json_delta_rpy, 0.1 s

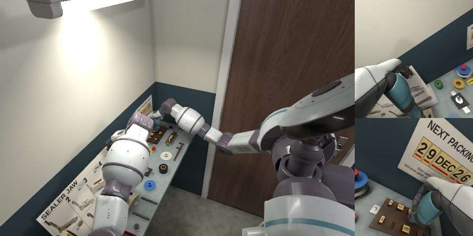R 763 -556 919, 1 -1 -100, 99 -14 1, 11, tips 22 36 153, 23 80 155, 9 54 92. L 687 -95 1151, 0 0 -100, -100 0 0, 119, tips 21 13 152, 30 -130 154, 6 -130 154. Base. Camera 225 475 1884, 26 -75 -60, -94 -34 1

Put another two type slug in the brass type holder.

{"right": {"position": {"x": -0.2, "y": 0.0, "z": -3.2}}}
